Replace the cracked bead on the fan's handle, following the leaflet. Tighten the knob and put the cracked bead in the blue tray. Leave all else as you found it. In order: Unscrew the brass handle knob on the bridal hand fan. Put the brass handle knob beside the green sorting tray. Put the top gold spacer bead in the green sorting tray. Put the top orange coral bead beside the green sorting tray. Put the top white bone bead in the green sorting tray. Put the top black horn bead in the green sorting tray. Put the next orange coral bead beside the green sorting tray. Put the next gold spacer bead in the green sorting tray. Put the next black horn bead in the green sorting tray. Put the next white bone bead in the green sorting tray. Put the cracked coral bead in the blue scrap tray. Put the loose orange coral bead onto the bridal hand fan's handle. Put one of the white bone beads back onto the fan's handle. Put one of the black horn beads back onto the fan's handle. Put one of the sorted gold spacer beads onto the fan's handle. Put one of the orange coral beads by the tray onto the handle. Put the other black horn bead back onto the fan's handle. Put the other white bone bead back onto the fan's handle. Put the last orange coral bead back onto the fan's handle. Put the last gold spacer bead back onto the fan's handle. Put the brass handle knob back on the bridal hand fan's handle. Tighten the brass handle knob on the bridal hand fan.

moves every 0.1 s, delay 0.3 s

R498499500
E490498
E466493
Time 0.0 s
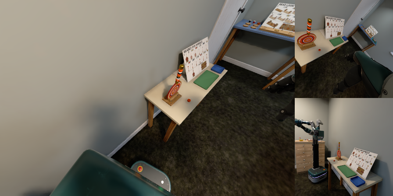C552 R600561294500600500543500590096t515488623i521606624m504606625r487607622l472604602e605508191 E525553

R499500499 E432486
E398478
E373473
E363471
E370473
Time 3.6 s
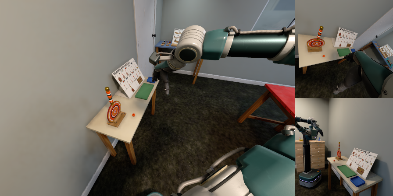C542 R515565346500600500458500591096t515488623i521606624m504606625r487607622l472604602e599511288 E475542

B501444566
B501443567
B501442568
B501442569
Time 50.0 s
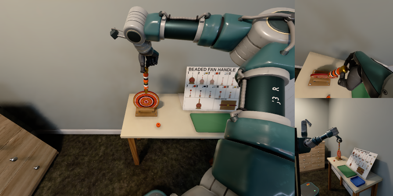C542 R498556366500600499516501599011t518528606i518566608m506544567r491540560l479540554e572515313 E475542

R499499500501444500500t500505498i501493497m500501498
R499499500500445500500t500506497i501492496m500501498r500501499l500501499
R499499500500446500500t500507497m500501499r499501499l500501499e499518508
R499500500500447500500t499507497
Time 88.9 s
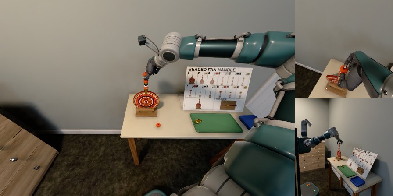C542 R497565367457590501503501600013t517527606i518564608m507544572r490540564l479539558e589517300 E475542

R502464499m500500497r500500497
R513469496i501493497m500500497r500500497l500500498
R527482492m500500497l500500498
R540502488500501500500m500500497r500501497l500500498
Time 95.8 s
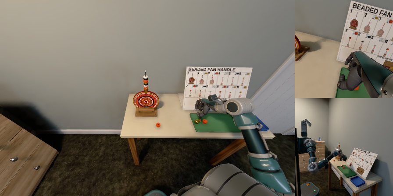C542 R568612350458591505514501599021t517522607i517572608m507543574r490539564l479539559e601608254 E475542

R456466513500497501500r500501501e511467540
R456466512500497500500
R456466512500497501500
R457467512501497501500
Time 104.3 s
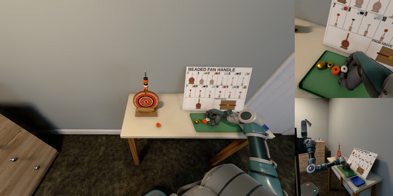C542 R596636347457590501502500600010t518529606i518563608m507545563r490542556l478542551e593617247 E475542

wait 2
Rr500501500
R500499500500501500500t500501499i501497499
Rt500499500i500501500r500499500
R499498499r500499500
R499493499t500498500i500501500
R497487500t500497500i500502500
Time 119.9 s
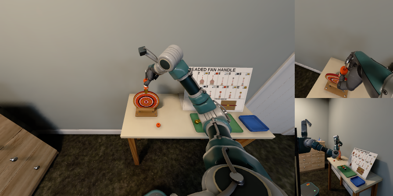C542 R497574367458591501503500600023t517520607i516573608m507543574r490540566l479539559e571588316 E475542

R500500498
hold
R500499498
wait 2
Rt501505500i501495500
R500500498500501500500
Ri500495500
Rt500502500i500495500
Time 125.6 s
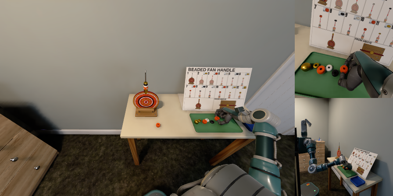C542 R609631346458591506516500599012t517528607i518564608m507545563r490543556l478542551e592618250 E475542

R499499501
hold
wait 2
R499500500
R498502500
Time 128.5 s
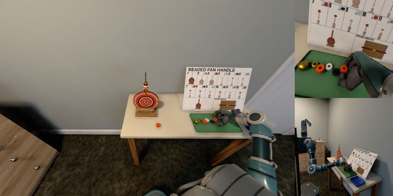C542 R608635347458591507518501598014t518526607i517566609m507545563r490543556l478542551e590619250 E475542

R461467508500498500500t499498500m500500506l500498505
R453470510500498500500m500500506r500498507l500499504
R449471511500497500500t500501500m500500506r500500504
R448471511501497501500r500500504l500500502
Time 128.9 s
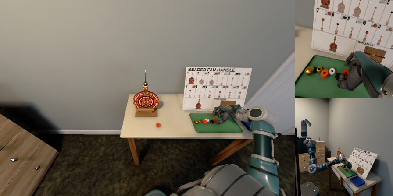C542 R602626348458591507517501599020t517522607i517570608m507544566r490542558l478541552e592618252 E475542

R448471511m500499504
R448472511500498501500r500500502
R448471510500497500500r500500502l500500502
R448471510
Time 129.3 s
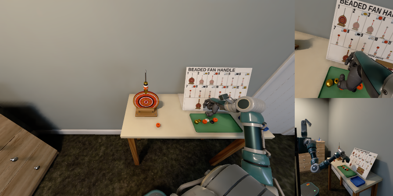C542 R581614352458591505513500599020t517523607i517571608m507544573r490541563l478540556e592617258 E475542

R448471510501497501500r500499501
R449471510l501500501
R449471510500497501500l501499501
R448471510500497501500
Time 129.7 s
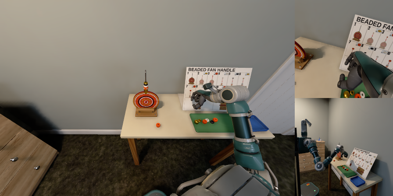C542 R561603357459591504511501599020t517523607i517571608m507544574r490541566l478540559e594612270 E475542

R447471510500497501500
R448471510501497501500
R449471510
R448472509501498501500
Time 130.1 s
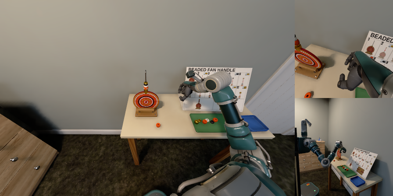C542 R540591361458591502507501600020t517523607i517571608m507544574r490540566l479539560e595601286 E475542

R448475508500498501500
R449480507500497501500
R452488505
R457495502
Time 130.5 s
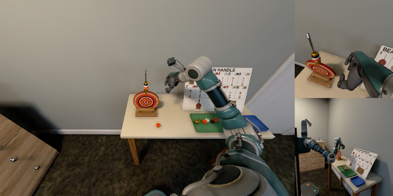C542 R520580365458591501504500600020t517523607i517571608m507544574r490540566l479539560e588590304 E475542

R468500500
R479501499
R490500499
R496499498
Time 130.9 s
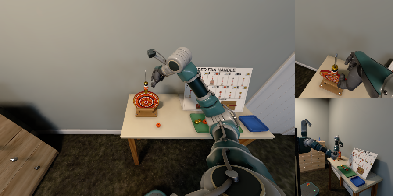C542 R502576367458591500502501600020t517523607i517571608m507544574r490540566l479539560e574590314 E475542

hold
hold
hold
hold
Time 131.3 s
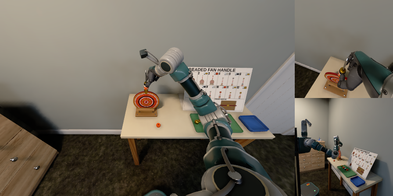C542 R498576367458591500502501600020t517523607i517571608m507544574r490540566l479539560e572590315 E475542

hold
hold
R500500498
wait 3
R499499499500501500500t501505500i501495500
hold
R499499499500501500500i501495500
Ri500495500
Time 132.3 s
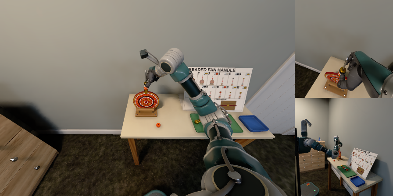C542 R498577367458591501503501600018t517524607i517570608m507544574r490540566l479539560e572590315 E475542

Rt500501500i500495500
Rt500501500i500495500
Rt500503500i501495500
Rt500504500i501495500
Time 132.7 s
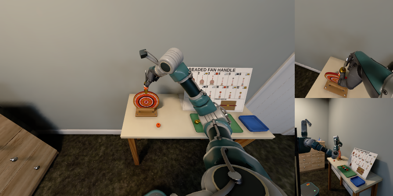C542 R498577367458591501503501600010t518528607i518564608m507544574r490540566l479539560e572590315 E475542

Rt500501500i500499500
Rt500502498i500497498m500500499r500500499l500500499
Rt500504497i500495497m500500497r500500497l500500497
R499499498t500505497i501495497l501500497
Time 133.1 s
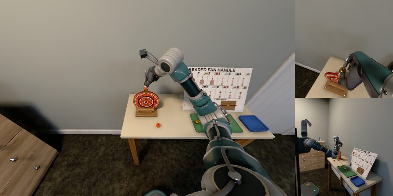C542 R498576367458591501503501600008t518529607i518561609m507544574r490540566l479539560e572590315 E475542

R499498498i501494497m500500497r500500497
Rm500500497r500500497l501501497
R500498499m500500497
R500497499m500500497r500500497
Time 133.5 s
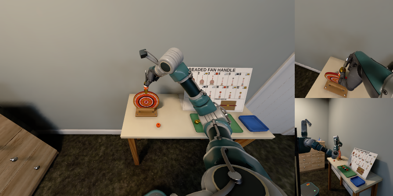C542 R498576367458591501503501600007t518530607i518562608m507544571r490540563l479539557e572590315 E475542

R499491499m500500497r500500497l500500498
R499485499
R499477500m500500497r499501498l500500498
R498471500e495481511
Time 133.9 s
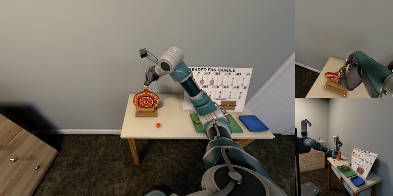C542 R498575367458591501503501600008t518530607i518562608m507544567r491540559l479540554e571589316 E475542

R498467500e501471511
R498466501m500501498r500501499l500501499e504466510
R498465502e503467509
R500467501e505468506
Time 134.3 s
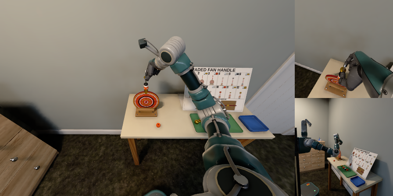C542 R498565367458591501503501600008t517530607i518561608m507544564r490541558l479540552e570582320 E475542

R511473499r500501499l500501499e510481500
R526483494e517492493
R540499490e531506482
R547514488500501500500e547510469
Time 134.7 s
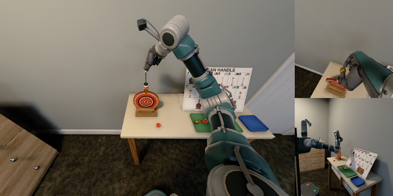C542 R499552368458591501504501600008t518530607i518561608m507545563r490542557l478541551e572570322 E475542

R547525488e554510459
R544529489500501500500e553505453
R537527490500501500500e547498453
R529523492e537496459
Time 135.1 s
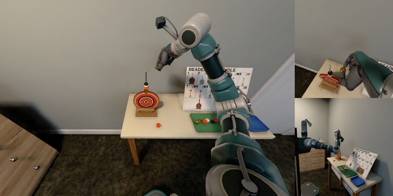C542 R517556364457590501504501600008t518530607i518561608m507545563r490542556l478542551e588572311 E475542

R525519493500501499500e523507469
R528521493e509528476
R536526491500502499500
R542532490
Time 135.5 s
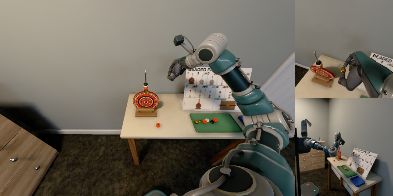C542 R530566361457590502506500600008t518530607i518561608m507545563r490542556l478542551e602573296 E475542

R546534489499502500500
R546535489499502499500
R546535489499503499500
R545535488
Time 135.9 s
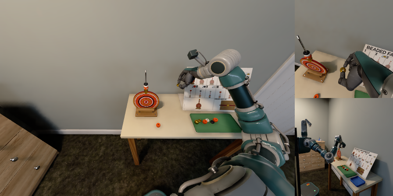C542 R545578358457590503507500600008t518530607i518561608m507545563r490542556l478542551e601593285 E475542

R545534488500502499500
R545534489500502499500
R545534489
R544534489499501499500
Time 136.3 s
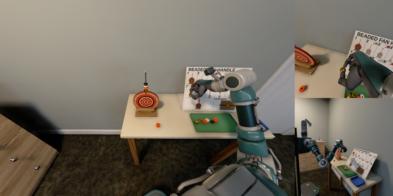C542 R564592354457590504510500600008t518530607i518561608m507545563r490542556l478542551e596608271 E475542

R544534489499502499500
R544534489
R544534489500502499500
R544533489500502499500
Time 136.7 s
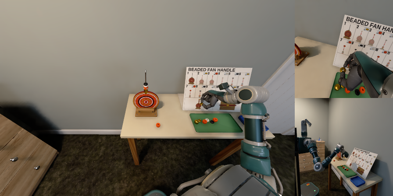C542 R582605350457590505512501599008t518530607i518561608m507545563r490542556l478542551e593615260 E475542

R544533489
R543532489500502499500
R540530490
R532525492
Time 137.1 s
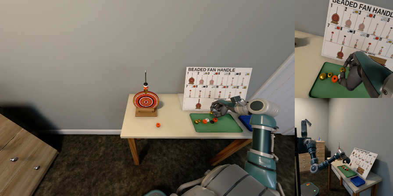C542 R600619346457590506514500599008t518530607i518561608m507545563r490542556l478542551e592618253 E475542

R522517495
R512509497500501499500
R504503498
hold
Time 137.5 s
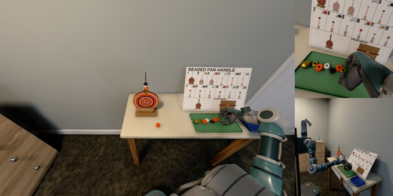C542 R614630343458590506515500599008t518530607i518561608m507545563r490542556l478542551e592618251 E475542

hold
hold
hold
hold
R499499501
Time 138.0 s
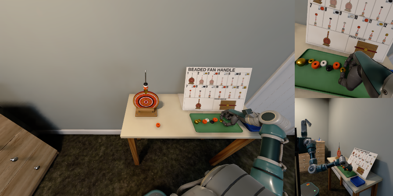C542 R615631343458591507516500599008t518530607i518561608m507545563r490542556l478542551e592618251 E475542

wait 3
R499500499
R499502499
R499504500
R500505500
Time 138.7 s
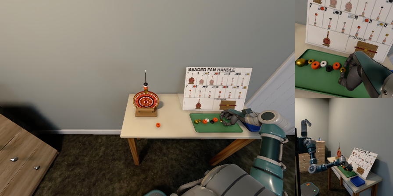C542 R615631343458591507516500599008t518530607i518561608m507545563r490542556l478542551e592618251 E475542

R500505500
R499505500
R499505500
R499505499
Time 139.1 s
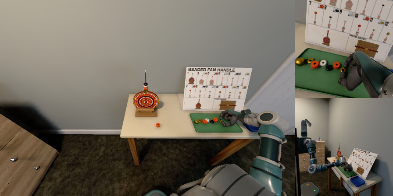C542 R615633343458591507516500599008t518530607i518561608m507545563r490542556l478542551e591618251 E475542

R499505499
R499505499
R499505500
R499499500
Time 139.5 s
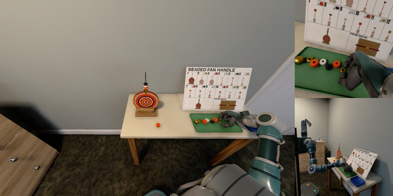C542 R615635343458591507516500599008t518530607i518561608m507545563r490542556l478542551e590619250 E475542

hold
hold
hold
hold
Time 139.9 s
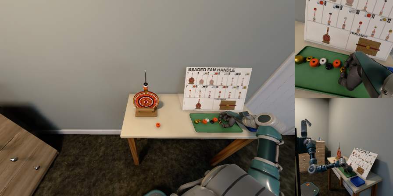C542 R615635343458591507516500599008t518530607i518562608m507545563r490542556l478542551e591619250 E475542

hold
Rt500502499i501497499
R500499499500501500500t501500500i500499500
Rt500499500i500501500
R499498499t500498500i500502500
R499493500t499497500i499503500
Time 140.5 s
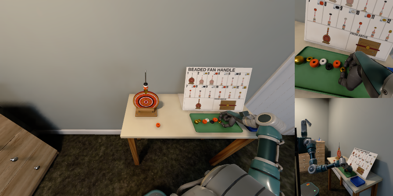C542 R615635343458591507517500599008t518530607i518562608m507545563r490542556l478542551e590619250 E475542

R497487501t499493500i499508500m500499505r500498503l500499501
R488478503t499493500i499509499m500499506r500498506l501498505
R476472505500499500500m500500506r500500505l500498504
R463470508m500500506r500500503l501499506
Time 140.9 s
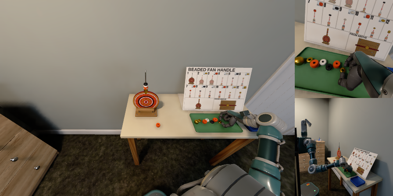C542 R615633343458591507517500599013t517527607i517565608m507544564r490542557l478541551e591619251 E475542

R454473511500498500500m499500505r500500502
R449475512500498501500r500500502l501500504
R449476512500497501500m500500502r500500502l500500502
R449476511r500500502
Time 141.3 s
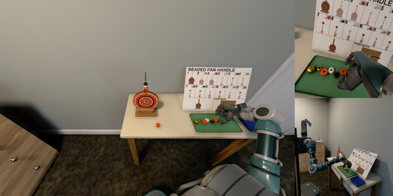C542 R602622346459591506516500599022t517522607i517572607m507544572r490541562l479539557e591618253 E475542

R449475511501498500500r500500502
R449475511501497501500
R449475512t500500499r500500501
R449476512500498501500
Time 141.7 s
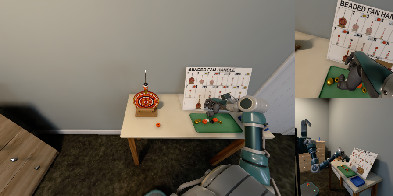C542 R581612351458591505513500599022t517521607i517572607m506544574r490541565l479539559e591618258 E475542

R449475511500498501500
R449475511500497501500
R449475511
R449476511501498500500
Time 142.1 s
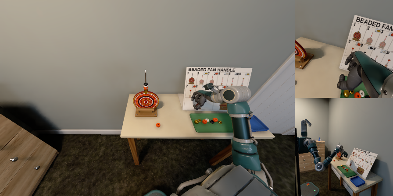C542 R561602355458591504510501599022t517521606i517572607m506544574r490541566l479539559e591615269 E475542

R449475510501497500500
R449475510500497501500
R449475510500498501500
R448475511501498501500
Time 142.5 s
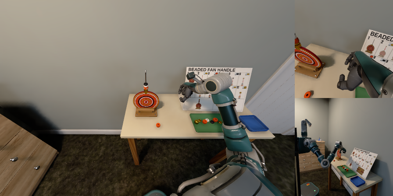C542 R541593360458591502507500600022t517521606i517572607m506544574r490541566l479539559e592607283 E475542

R448475510501497501500
R450480509
R452485507500498501500
R454492504
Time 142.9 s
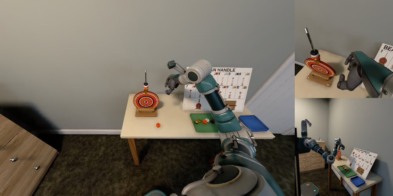C542 R521583364458591501504500600022t517521606i517572607m506544574r490541566l479539559e587596300 E475542

R459496501
R469500500
R480500499
R490500499
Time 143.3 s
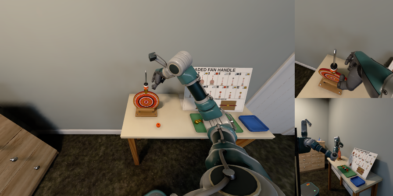C542 R503579367458591500502501600022t517521606i517572607m506544574r490541566l479539559e574594312 E475542

hold
hold
hold
hold
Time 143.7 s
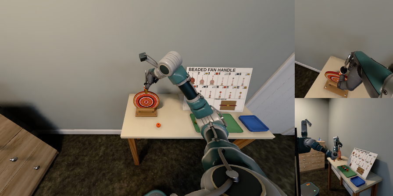C542 R497579367458591500502501600022t517521606i517572607m506544574r490541566l479539559e569595314 E475542

hold
hold
R500500498
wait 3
R499499498500501500500t500505500i500495500
hold
hold
Ri500495500
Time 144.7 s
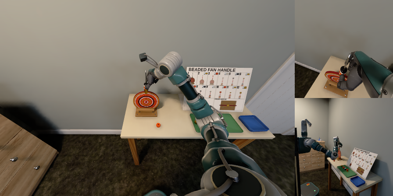C542 R497580367458591500502501600022t517521606i517572607m506544574r490541566l479539559e570595314 E475542

Rt500501500
Rt501502500i501495500
Rt501503500i501495500
Ri500499500
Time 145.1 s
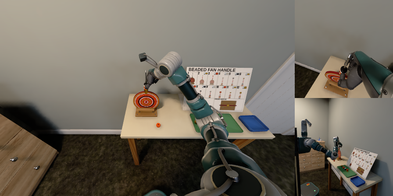C542 R497580367458591501503501600013t517527606i517566608m507544574r490541566l479539559e569595314 E475542

Rt500501500i500498499
R500499498t500503498i501496497m500500497r500500498l500500498
R500494499t500504498i501495497r500500497l501500497
R499487499t500505498i501493498m500500497
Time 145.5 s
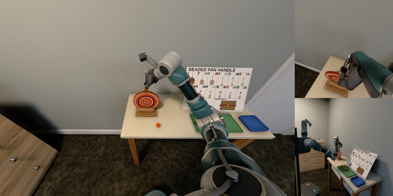C542 R497580367458591501503501600011t518528607i518563608m507544574r490541566l479539559e569595314 E475542

R499479499i501494498m500500497r500500497l501501497
R498474500m500500497r500500497e496483511
R499471500m500500497l500500498e501476511
R498470500m500500497r500500497l500500498e506473510
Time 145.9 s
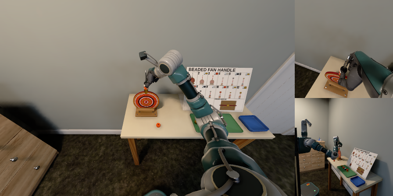C542 R497576367458591501503501600009t518529606i518563607m507544571r490540563l479539556e568592316 E475542

R498470501e504471510
R498471501t501505497m500500497r500501497l500501498e503471509
R498470501e505471507
R501471501e506470505
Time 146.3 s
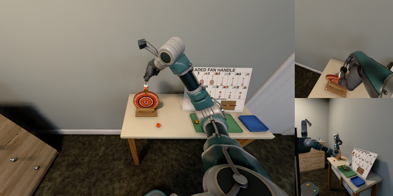C542 R497565367458591501503501600009t517529607i518562608m507544567r490540559l479540554e568582321 E475542

R512476499m500501498r499501499l500501499e516476498
R527484495e523489491
R542499491501501500500e535503480
R549514490i500495498r500501499l500500499e545511469
